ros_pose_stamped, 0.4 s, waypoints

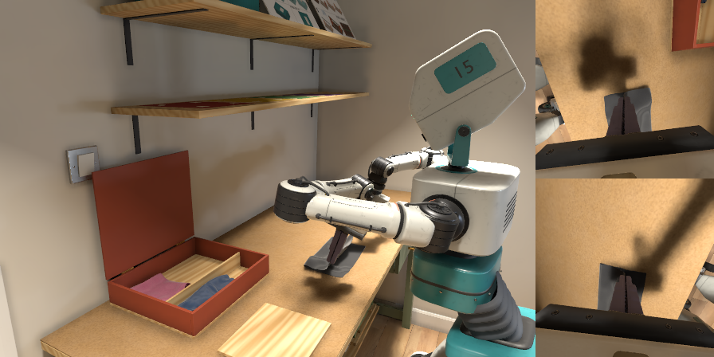R 417 -132 57, 28 14 -95, -93 -18 -31, 2. L 370 113 57, 32 -2 -95, 93 19 31, 2. Base. Camera -179 1092 596, 62 -75 -25, -77 -63 -1
right_pose: {position: {x: 0.4167, y: -0.1318, z: 0.0567}, orientation: {x: -0.766, y: 0.622, z: -0.066, w: 0.147}}
right_gripper: {position: 0.0019}
left_pose: {position: {x: 0.3698, y: 0.1129, z: 0.0570}, orientation: {x: 0.631, y: 0.759, z: 0.096, w: 0.131}}
left_gripper: {position: 0.0019}
base: {forward: 0.0000, left: 0.0000, turn_left: 0.000}

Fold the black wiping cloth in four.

right_pose: {position: {x: 0.4092, y: -0.1340, z: 0.0346}, orientation: {x: -0.766, y: 0.622, z: -0.065, w: 0.147}}
right_gripper: {position: 0.0034}
left_pose: {position: {x: 0.3622, y: 0.1114, z: 0.0346}, orientation: {x: 0.631, y: 0.759, z: 0.095, w: 0.131}}
left_gripper: {position: 0.0034}
base: {forward: 0.0000, left: 0.0001, turn_left: 0.000}
